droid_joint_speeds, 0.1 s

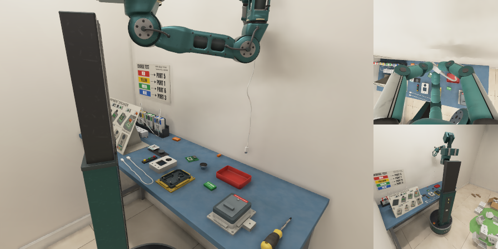R joints 17 74 105 90 -108 158, 525 53 1514, 38 45 -81, 2 -88 -48, 13, tips 0 -15 151, 12 7 153, -13 7 152. Torso joints 834. Base. Camera -43 -781 1404, 30 89 -33, 95 -32 0

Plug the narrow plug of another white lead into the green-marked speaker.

[0.33, -0.01, 0.13, 0.33, 0.07, 0.12, 1.00, 0.000, 0.000, 0.000, 0.000, 0.000, 0.000, 0.000, 0.000, 0.000, 0.000, 0.000, 0.000, 0.00]
